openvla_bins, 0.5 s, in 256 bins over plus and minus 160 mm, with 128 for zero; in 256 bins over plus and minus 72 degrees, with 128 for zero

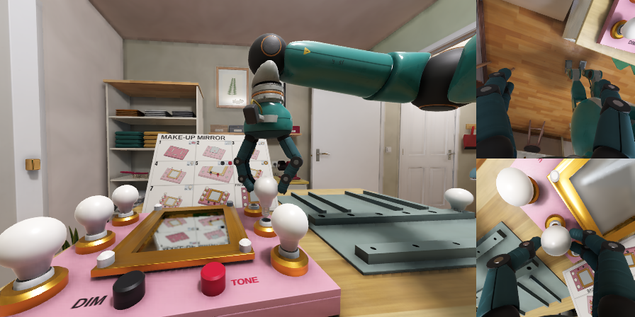R 54 48 301, 0 100 3, -90 -2 44, 40, tips 0 -29 145, 12 28 146, -12 28 146. L -358 -40 13, 0 100 3, 94 -1 34, 126, tips 0 75 145, 12 -74 147, -12 -74 147. Base. Head -20 2. Camera 178, 0 -100 -3

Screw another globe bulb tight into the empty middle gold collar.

128 133 127 127 128 127 52 128 128 128 128 128 128 128 128 128 128 128 128 128 128 128 255 128 128 128 128 128 128 128 128 128 128 128 128 128 128
